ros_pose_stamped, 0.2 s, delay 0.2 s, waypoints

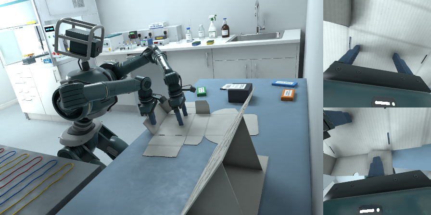R 406 -148 54, 1 20 -98, -3 -98 -20, 0. L 522 -38 16, 15 0 -99, -2 -100 0, 96. Base. Camera 792 -1138 546, -30 88 -37, 95 26 -15
right_pose: {position: {x: 0.4056, y: -0.1484, z: 0.0540}, orientation: {x: -0.995, y: 0.016, z: -0.005, w: 0.099}}
right_gripper: {position: 0.0000}
left_pose: {position: {x: 0.5221, y: -0.0377, z: 0.0160}, orientation: {x: 0.997, y: -0.012, z: 0.076, w: 0.001}}
left_gripper: {position: 0.0956}
base: {forward: 0.0000, left: 0.0000, turn_left: 0.000}

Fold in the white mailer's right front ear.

right_pose: {position: {x: 0.4156, y: -0.1575, z: 0.0565}, orientation: {x: -0.995, y: 0.016, z: -0.004, w: 0.101}}
left_pose: {position: {x: 0.5222, y: -0.0377, z: 0.0002}, orientation: {x: 0.997, y: -0.013, z: 0.073, w: 0.000}}
left_gripper: {position: 0.0959}
base: {forward: 0.0001, left: -0.0005, turn_left: 0.000}
